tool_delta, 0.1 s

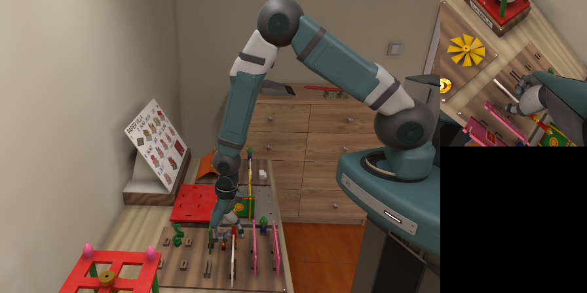R 47 615 724, 60 80 -2, -80 60 3, 10, tips 16 40 125, 22 64 94, 5 66 99. Base. Camera 745, 0 42 91, 100 1 0

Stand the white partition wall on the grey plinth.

R504504507500502503500i500500501m500500500 B500500500
